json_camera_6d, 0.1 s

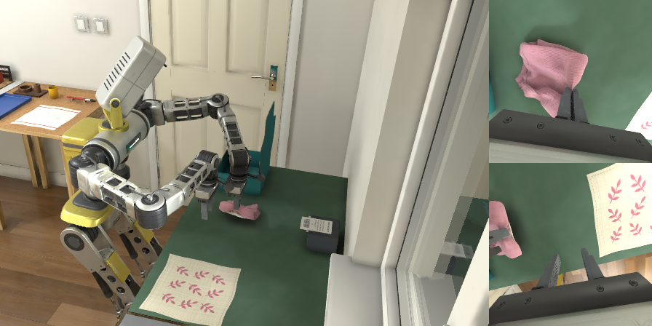R -130 171 1614, -5 86 51, -28 48 -83, 41. L -29 164 1757, -5 86 51, -25 48 -84, 3. Base. Camera 1124, 5 -86 -51
{"right": {"position": [-0.130, 0.171, 1.614], "rotation": [0.959, 0.181, -0.216, -0.278, 0.482, -0.831], "gripper": 0.041}, "left": {"position": [-0.029, 0.164, 1.757], "rotation": [0.968, 0.167, -0.189, -0.248, 0.484, -0.839], "gripper": 0.003}, "base": [0.000, 0.000, 0.000]}

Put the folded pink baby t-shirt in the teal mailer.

{"right": {"position": [-0.130, 0.171, 1.614], "rotation": [0.959, 0.181, -0.216, -0.278, 0.481, -0.831], "gripper": 0.041}, "left": {"position": [-0.031, 0.140, 1.756], "rotation": [0.970, 0.163, -0.182, -0.239, 0.486, -0.841], "gripper": 0.000}, "base": [0.000, 0.000, 0.000]}
